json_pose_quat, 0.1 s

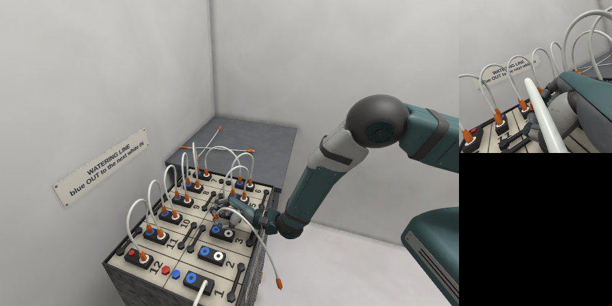R 300 630 936, -20 92 -35, 93 29 23, 3, tips 18 33 107, 19 57 107, 7 46 63. Base. Camera -166 590 1479, 84 -3 -54, -4 -100 -1
{"arm": {"position": [0.300, 0.630, 0.936], "rotation": [0.397, -0.433, -0.697, -0.412], "gripper": 0.003, "thumb": [0.018, 0.033, 0.107], "index": [0.019, 0.057, 0.107], "middle": [0.007, 0.046, 0.063]}, "base": [0.000, 0.000, 0.000]}

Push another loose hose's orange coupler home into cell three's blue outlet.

{"arm": {"position": [0.299, 0.628, 0.919], "rotation": [0.409, -0.463, -0.691, -0.376], "gripper": 0.000, "thumb": [0.020, 0.053, 0.096], "index": [0.024, 0.038, 0.092]}}
